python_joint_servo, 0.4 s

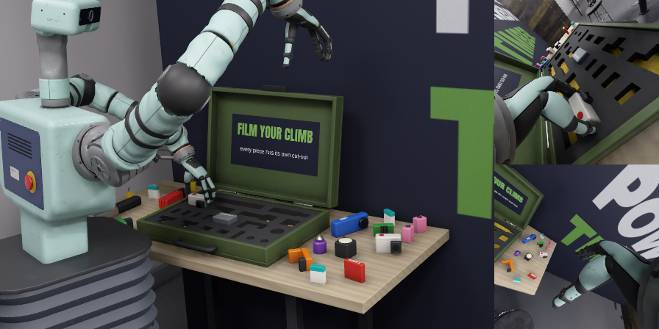R joints 22 121 20 86 150 -107 46, 377 -445 526, 0 0 -100, 100 0 0, 81, tips 13 -10 103, 18 89 104, 3 90 105. L joints 81 63 -96 99 122 -35 -29, 475 152 63, -1 1 -100, -29 96 1, 62, tips 13 -2 105, 17 -78 107, 4 -74 105. Torso joints 283. Base. Camera -648 -1624 780, 57 77 -29, 79 -61 -6
right.servo_j([0.385, 2.109, 0.341, 1.507, 2.611, -1.873, 0.811])
right.gripper.move(0.081)
right.move_thumb(0.013, -0.010, 0.103)
right.move_index(0.018, 0.089, 0.104)
right.move_middle(0.003, 0.090, 0.105)
left.servo_j([1.414, 1.097, -1.671, 1.733, 2.129, -0.610, -0.505])
left.gripper.move(0.062)
left.move_thumb(0.013, -0.002, 0.105)
left.move_index(0.017, -0.078, 0.107)
left.move_middle(0.004, -0.074, 0.105)
torso.move(0.283)
base.move(0.000, 0.000, 0.000)

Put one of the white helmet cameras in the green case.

right.servo_j([0.386, 2.109, 0.341, 1.507, 2.611, -1.874, 0.812])
left.servo_j([1.466, 1.152, -1.653, 1.787, 2.159, -0.665, -0.461])
left.move_thumb(0.013, -0.001, 0.105)
left.move_index(0.017, -0.082, 0.105)
left.move_middle(0.004, -0.070, 0.105)
